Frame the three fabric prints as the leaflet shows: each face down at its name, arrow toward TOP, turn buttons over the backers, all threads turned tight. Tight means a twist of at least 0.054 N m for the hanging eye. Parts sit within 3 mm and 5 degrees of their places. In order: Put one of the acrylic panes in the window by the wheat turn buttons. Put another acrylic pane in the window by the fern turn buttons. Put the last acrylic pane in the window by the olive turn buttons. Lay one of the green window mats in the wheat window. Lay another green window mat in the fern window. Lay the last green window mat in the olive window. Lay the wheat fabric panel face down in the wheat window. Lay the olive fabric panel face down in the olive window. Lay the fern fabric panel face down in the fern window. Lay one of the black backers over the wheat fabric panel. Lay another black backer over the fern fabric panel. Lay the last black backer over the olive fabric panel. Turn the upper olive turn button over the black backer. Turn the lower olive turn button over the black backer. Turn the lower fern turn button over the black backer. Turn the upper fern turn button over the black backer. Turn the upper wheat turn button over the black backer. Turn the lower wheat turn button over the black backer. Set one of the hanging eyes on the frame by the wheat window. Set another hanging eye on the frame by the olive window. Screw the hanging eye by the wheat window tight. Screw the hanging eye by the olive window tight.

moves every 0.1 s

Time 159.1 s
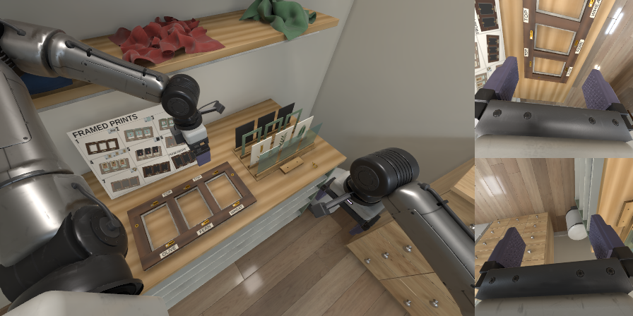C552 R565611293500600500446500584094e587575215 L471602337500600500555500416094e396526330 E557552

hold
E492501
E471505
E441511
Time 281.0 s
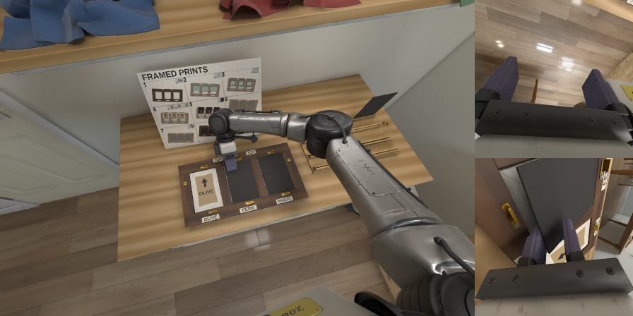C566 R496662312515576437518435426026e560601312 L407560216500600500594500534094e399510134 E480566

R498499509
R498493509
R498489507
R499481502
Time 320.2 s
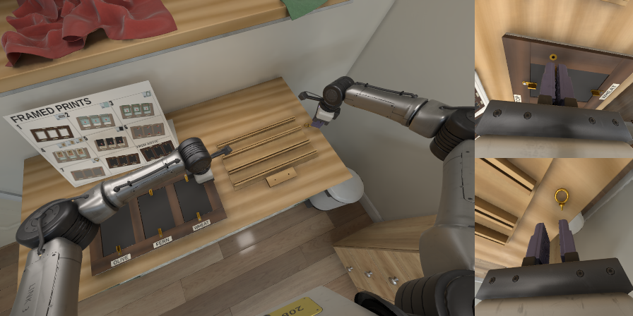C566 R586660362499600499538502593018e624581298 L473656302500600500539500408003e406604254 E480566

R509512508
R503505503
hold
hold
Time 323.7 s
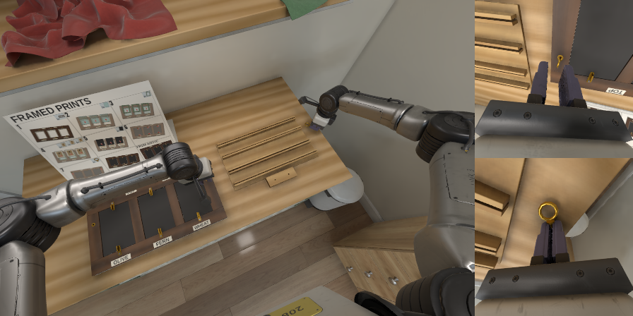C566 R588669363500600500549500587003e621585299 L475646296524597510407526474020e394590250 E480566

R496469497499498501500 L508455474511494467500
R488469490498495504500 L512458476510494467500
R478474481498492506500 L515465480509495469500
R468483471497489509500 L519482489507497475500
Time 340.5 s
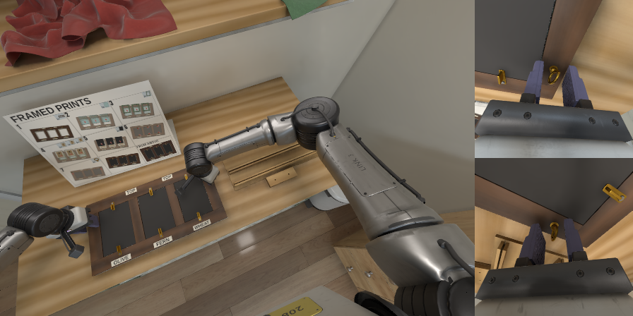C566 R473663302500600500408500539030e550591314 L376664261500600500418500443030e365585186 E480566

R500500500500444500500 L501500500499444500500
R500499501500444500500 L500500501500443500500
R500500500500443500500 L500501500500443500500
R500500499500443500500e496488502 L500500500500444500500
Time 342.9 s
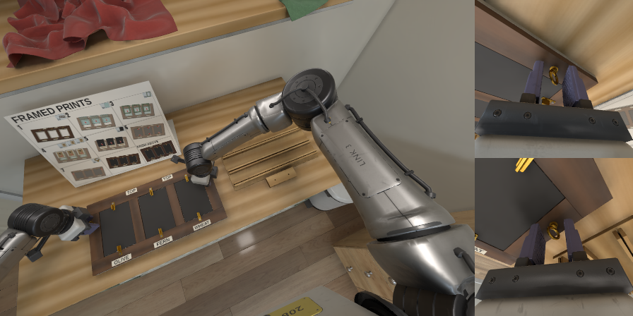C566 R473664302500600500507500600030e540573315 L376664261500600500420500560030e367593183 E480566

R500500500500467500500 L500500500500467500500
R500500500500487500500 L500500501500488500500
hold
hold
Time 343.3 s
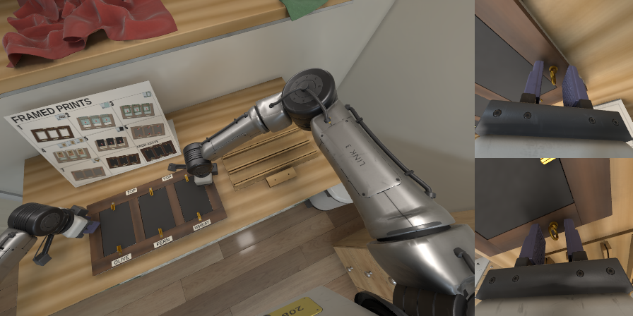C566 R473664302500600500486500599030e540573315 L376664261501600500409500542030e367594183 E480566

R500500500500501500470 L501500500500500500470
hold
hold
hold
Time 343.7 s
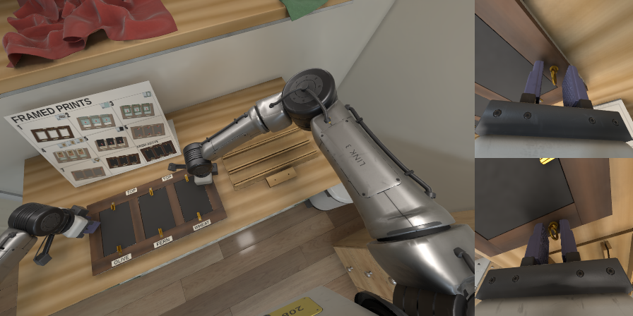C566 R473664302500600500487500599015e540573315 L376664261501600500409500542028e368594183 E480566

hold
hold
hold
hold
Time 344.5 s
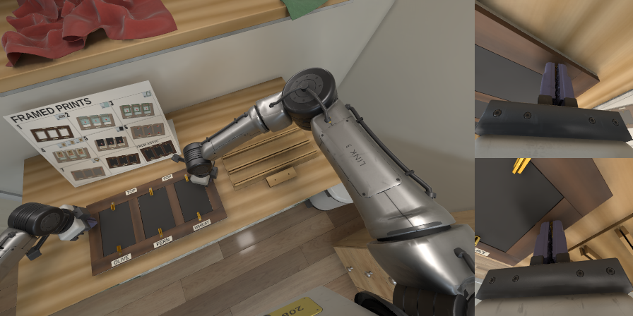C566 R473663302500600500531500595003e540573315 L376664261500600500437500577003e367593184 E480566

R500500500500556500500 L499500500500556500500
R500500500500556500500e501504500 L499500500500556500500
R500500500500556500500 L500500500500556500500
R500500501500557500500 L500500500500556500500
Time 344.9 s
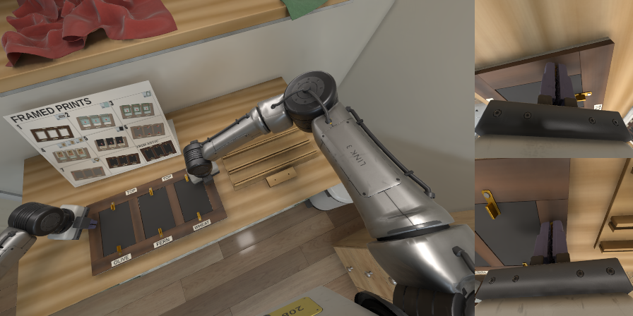C566 R473664302500600500591500541003e542575315 L376664261500600500515500599003e367591184 E480566

R500500501500557500500e501504500 L500500500500556500500
R501500501500556500500 L500500500500556500500
R501500501500556500500 L500500501500557499500
R501500501500557499500e503505500 L500500501500557499500e499495503
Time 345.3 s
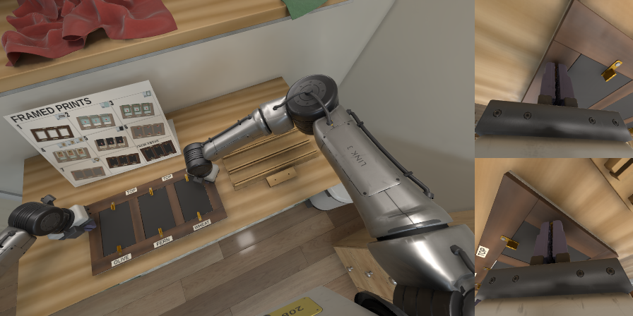C566 R473664302499600500591500459003e543577315 L376664261500600500584500555003e366590185 E480566

R501500501500557499500 L500500500500556500500
R501500501500557500500 L500500500500556500500
R501500501500556500500e503506500 L500500500500556500500
R502500500500556499500 L500500500500557500500
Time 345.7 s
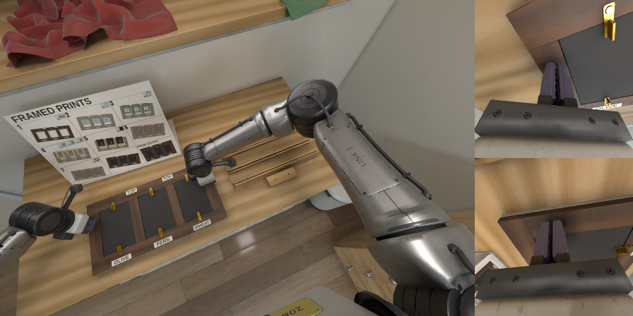C566 R473664302500600500531500405003e544580315 L376664261500600500597500475003e366589185 E480566

R502500500500557500500 L500500500500557500500
R502500500500557500500e504506500 L500500500500557500500
R501500501499556500500 L500500500500556500500
R501500501499556500500 L500500500500556500500e499496502
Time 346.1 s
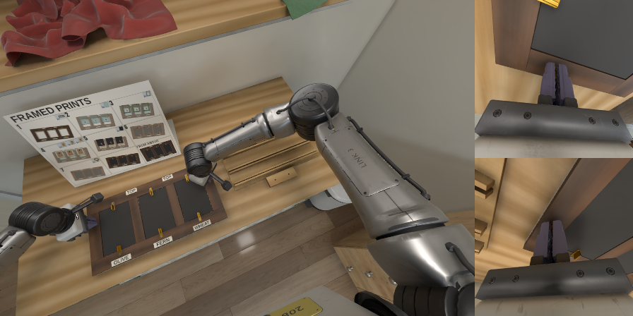C566 R473663302500600500449500414003e546583315 L376664261500600500545500411003e366588186 E480566

R501500500500557500500 L500500499500556500500
R501500500500557499500e503507499 L500500499500557500500
R501500500500556500500 L500500499500557500500
R500500500500556500500 L500500499500557500500
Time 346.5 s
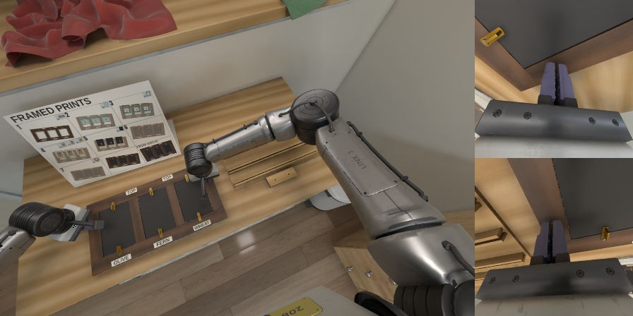C566 R473664302500600500402500480003e548587315 L376664261500600500463500407003e365587186 E480566

R500500500500557500500e504509498 L500500499500556500500
R500500500500557500500 L500500499500556499500
R500500500500556500500e504510498 L500500499500556499500
R500500500500556500500 L499500500500556500500
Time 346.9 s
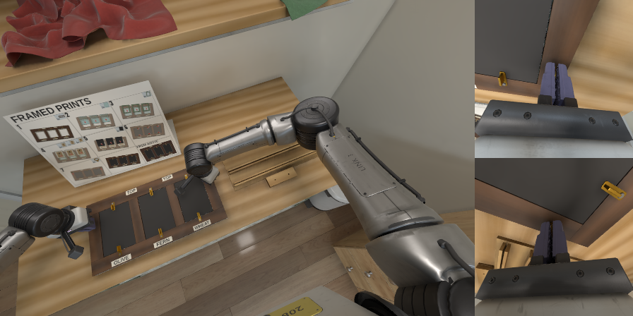C566 R473664302500600500420500560003e550591314 L376664261500600501406500465003e365586186 E480566

R500500500500553500527e504510498 L499500500500553500527e500496503
R500500500500533500500 L499500500500533500500
R499500500500512500500 L499500500500512500500
hold
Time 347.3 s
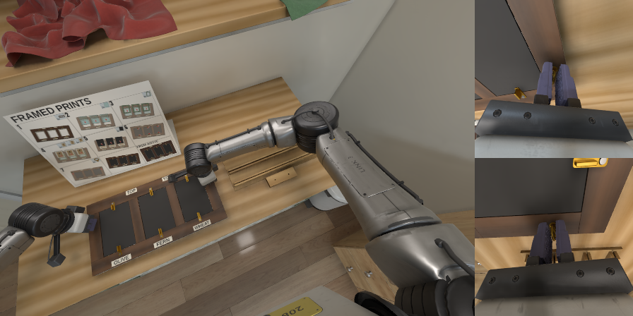C566 R473664302500600500450500587015e551594313 L376664261500600501400500504014e365585187 E480566

L500500500
L501500500500500500500
hold
L500500500
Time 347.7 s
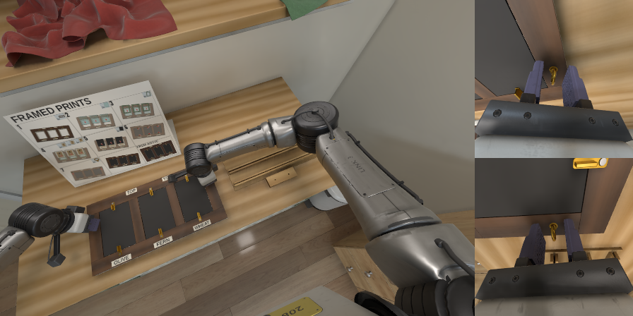C566 R473664302500600500450500587030e550594313 L376664261500600501400500505030e365585187 E480566

R500500500500496500500 L500500500500496500500
R500500500500477500500 L500500500500477500500
R500500500500456500500e497490503 L500500500499456500500
R500500500500446500500 L500500500499446500500
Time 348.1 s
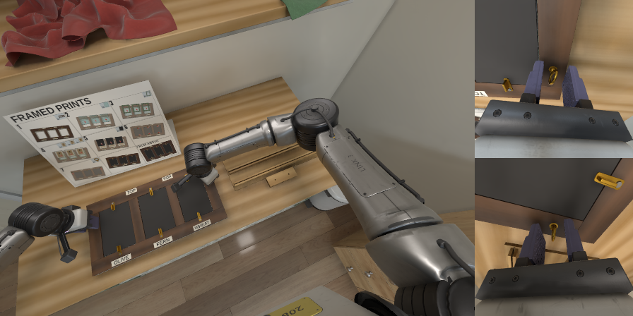C566 R473664302500600500418500557030e550592313 L376664261500600500408500462030e365585187 E480566

R500500500500444500500e496487503 L501500500500444500500
R500500500500443500500 L501500500500443500500
R500499500500443500500 L500500501500443500500
R500500500500444500500e496490502 L500501501500444501500
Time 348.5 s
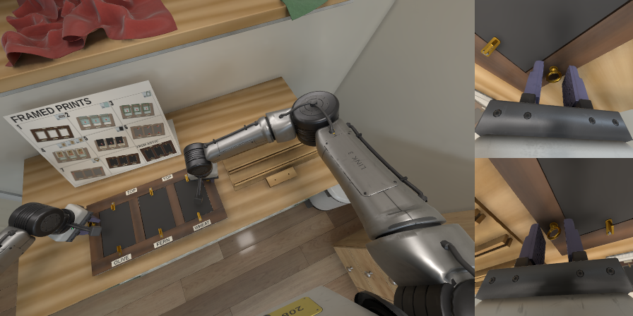C566 R473664302500600500403500477030e548588314 L376664261500600500467500405030e365587186 E480566

R500500500500444500500 L500500500500444501500e500500501
R500500500500444500500 L500500500500444500500
R500500500500443500500 L499499501500443500500
R500500500500443500500e495491501 L500500500499443500500
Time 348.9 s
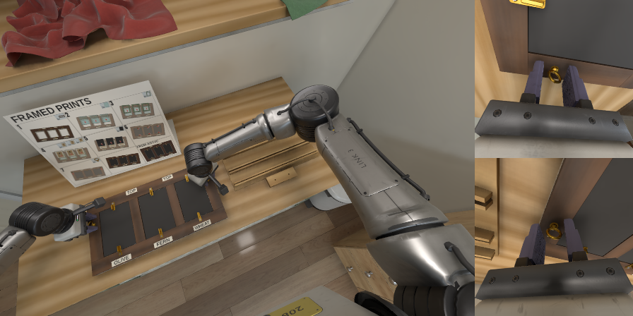C566 R473664302500600500453500412030e547584315 L376664261500600500549500413030e366587186 E480566

R500500500500444500500 L500500500500444500500
R500499500500444500500 L500500500500444500500
R500500500500443500500e494492500 L500500500500443500500
R500500500500444500500 L500500500500443500500
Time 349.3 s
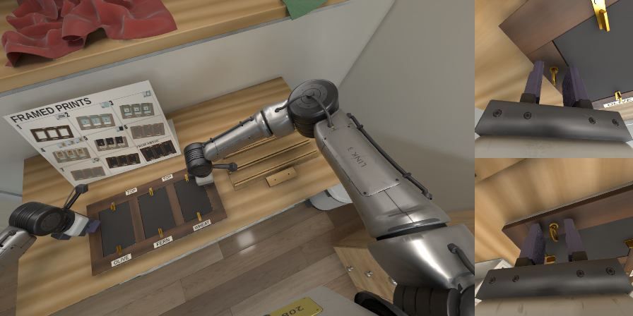C566 R473664302500600500534500406030e545580315 L376664261500600500598500478030e366589186 E480566

R500500500500444500500 L499500500500444500500
R500500500500444500500e495493500 L500501500500444500500
R500500500501443500500 L500500500500444500500
R500500501501443500500 L500500500500444500500e500500500
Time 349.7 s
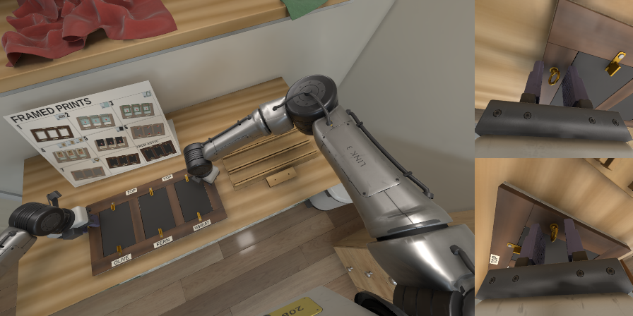C566 R473664302500600500593500463030e543577315 L376664261500600500582500558030e366590185 E480566

R500500500500444500500 L500500500499443500500
R500500500500444500500 L499500499499443500500
R500500500500444500500e497493500 L500500500500444500500
R500500499500444500500 L500500499500444500500
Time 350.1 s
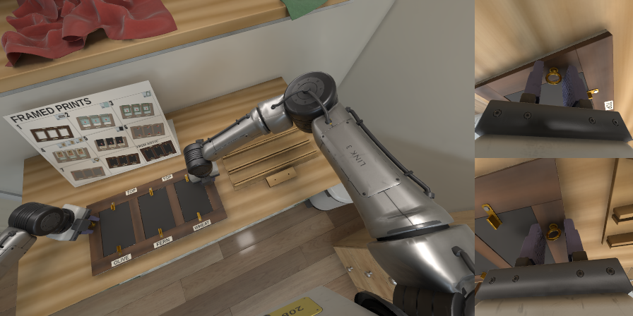C566 R473664302500600500590500544030e542575315 L376664261500600500511500599030e367591185 E480566

R500499500500443500500 L500500500500444500500
R500500500500443500500e498494500 L500500500500444501500
R500500500500444500500 L501500500500444501500e500500499
R500500500500444500500 L501499500500444500500
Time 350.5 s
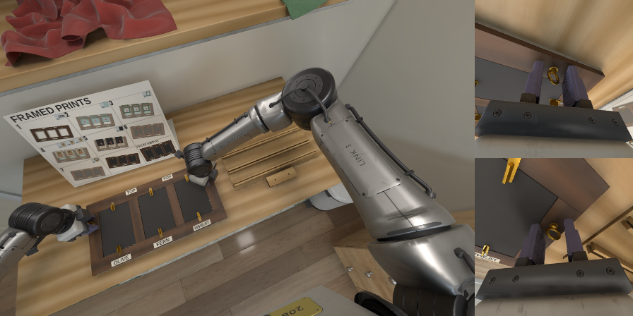C566 R473664302500600500527500596030e540573315 L376664261500600500434500575030e367592184 E480566

R500500500500447500500 L500500500500447500500
R500500500500467500500 L500501499500466500500
R500500500500488500500
hold
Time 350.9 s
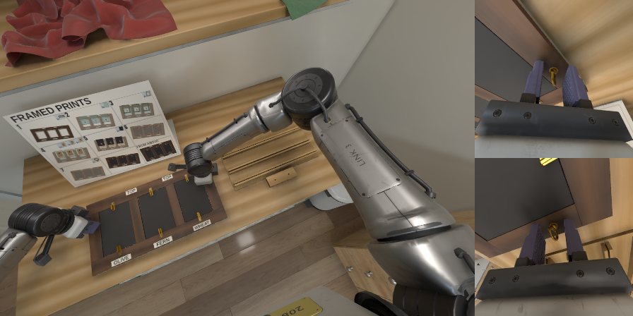C566 R473664302500600500487500599030e540573315 L376664261500600500409500542030e367593183 E480566

hold
R500500500500500500470 L500500500500500500470
hold
hold
hold
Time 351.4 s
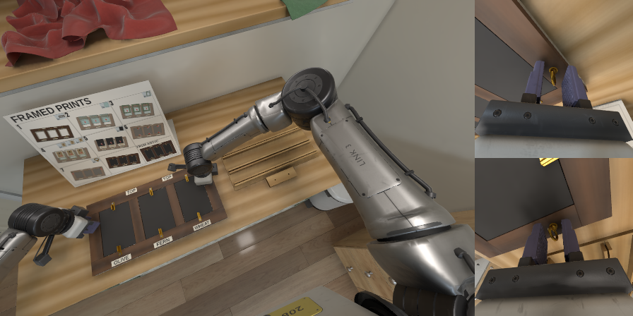C566 R473664302500600500487500599020e540573315 L376664261500600500409500542024e367593183 E480566

hold
hold
hold
hold
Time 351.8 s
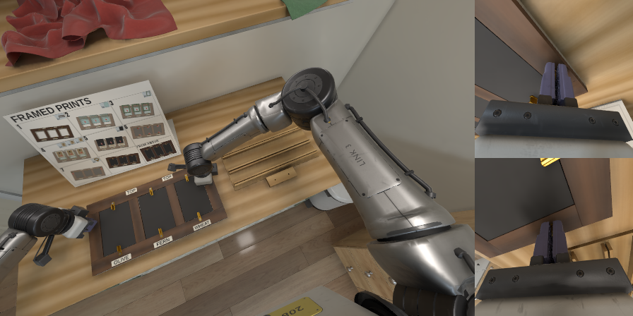C566 R473664302500600500487500599004e540573315 L376664261500600500409500542003e367593183 E480566

R500500501500504500500 L500500501500504500500
R500500501500524500500e500499500 L500500501500523500500
R500500501500545500500 L500500501500544500500
R500500501500554500500 L500500501500555500500
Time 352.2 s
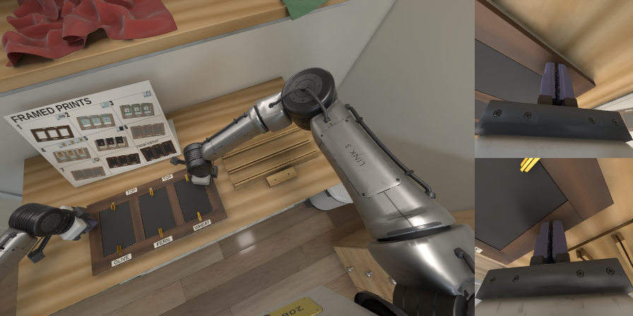C566 R473664302500600500521500598003e540573315 L376665261500600500428500570003e367593184 E480566

R500500500500556500500e501504500 L500500501500557499500
R500500500500557500500 L500500501500556499500
R500500500500557500500e501503500 L501500501500556500500
R500500500500556500500 L501500501500557500500
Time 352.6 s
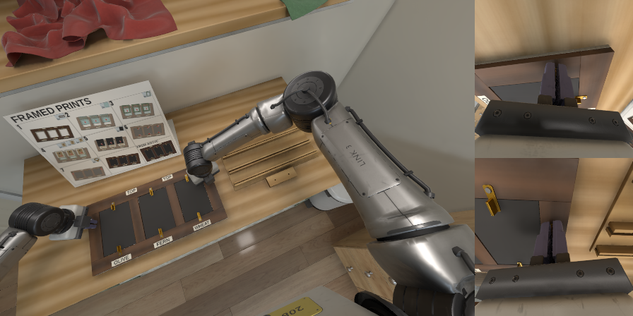C566 R473664302500600500587500550003e541575315 L375665261500600500504500600003e367592184 E480566

R500500500500556500500 L501500500500557499500
R500500500500556500500e503505500 L501500500500556499500e498494502
R500500500500557500500 L501500500500556499500
R500500500500556500500e503504500 L501500500500556499500
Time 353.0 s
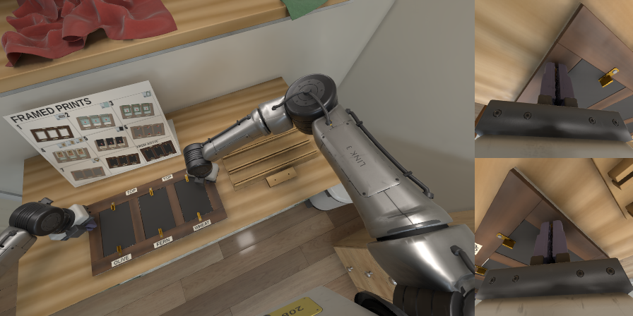C566 R473664302500600500595500469003e543577315 L376665261500600500577500564003e366590185 E480566

R500500500500556500500 L501500499500557500500
R500500500500557500500 L500500499500557500500
R500500500500557500500e504506500 L500500499500557500500
R500500500500556500500 L500500499500556500500
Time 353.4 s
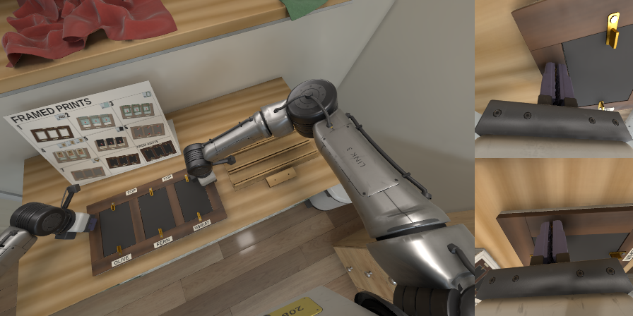C566 R473664302500600500540500408003e544580315 L376665261500600500599500484003e366589186 E480566

R500500500500556500500e504506500 L499500499500556500500
R500500500500557500500 L499500499500556500500
R500500500500557500500e505506500 L499500499500556500500
R500500500500556500500 L499500499500556500500
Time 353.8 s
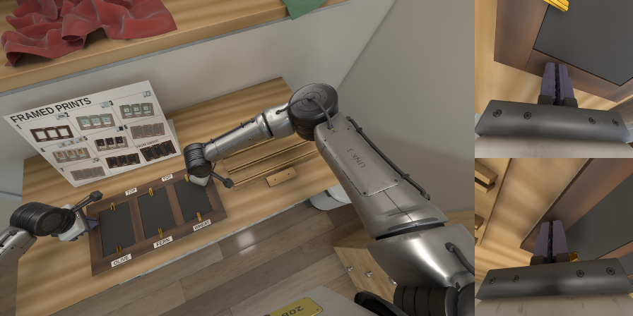C566 R473664302500600500458500409003e546583315 L376664261500600500554500416003e366588186 E480566

R500500501500556500500 L498500499500556500500
R500500501500557500500e505508499 L498500500500557500500e499494502
R500500501500557500500 L498500500500557500500
R500500501500556500500e504508499 L498500500500556500500
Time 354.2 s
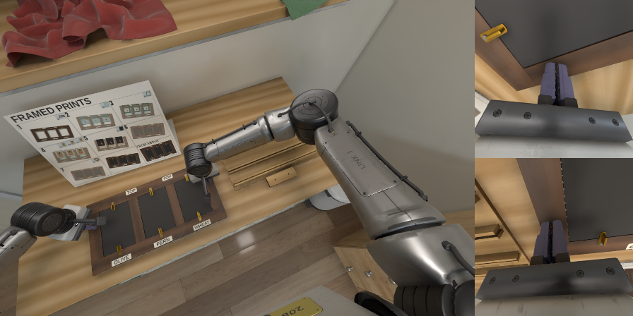C566 R473664302500600500404500471003e548587314 L376665261500600500473500404003e365587187 E480566

R500500501500556500500 L498500500500556500500
R500500501500557500500 L498500501500557500500
R500500501500557500500e504509498 L498500501501557500500
R501500500500556500500 L498500501501556500500
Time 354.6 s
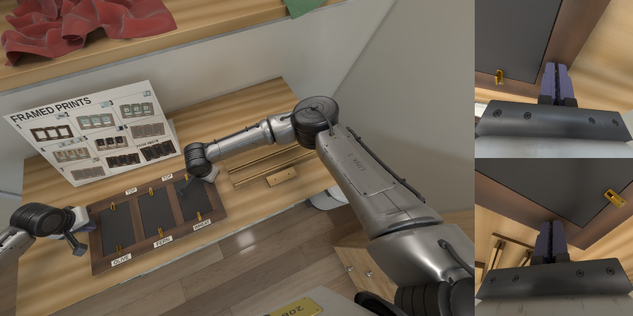C566 R473664302500600500414500551003e549591314 L376665261500600500410500456003e365586187 E480566

R501500500500553500527 L498500501500552500527
R501500500500533500500 L499500501500533500500
R500500501500512500500
L499500501500502500500
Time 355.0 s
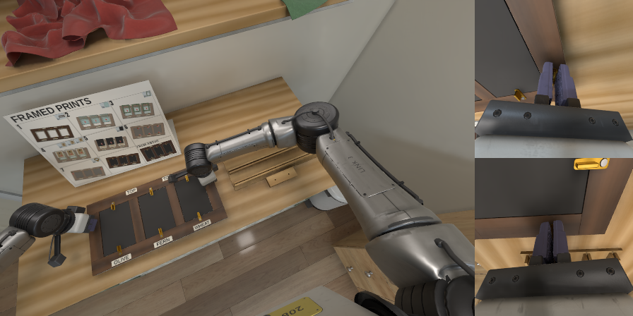C566 R473664302500600500450500587010e551595313 L376665261500600500400500504013e365585187 E480566

hold
R500500499
hold
hold
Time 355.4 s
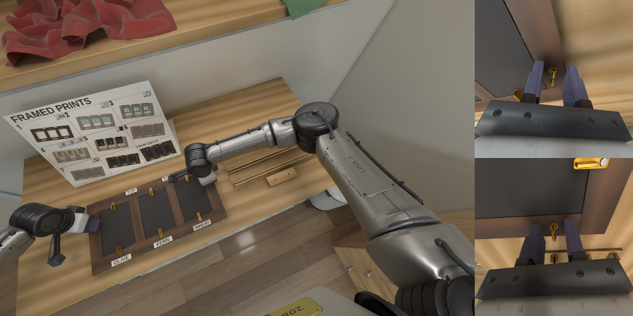C566 R473664302500600500450500587030e551595313 L376665261500600500400500505030e365585187 E480566

R500500500500496500500 L501500500500498500500
R500500500500477500500e497492502 L501500500500488500500
R500500500500456500500 L500500500500478500500
R500500501500446500500 L500500500500473500500
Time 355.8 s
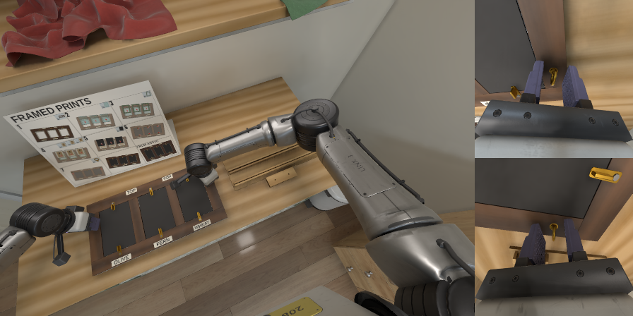C566 R473664302500600500424500565030e550592313 L376665261500600500401500488030e365586187 E480566

R500500500500443500500e495488503 L500500500500473500500
R500500499500443500500 L500500500500473500500e500499501
R500499500500443500500 L500499500500473500500
R500500500500444500500 L500499500500473500500
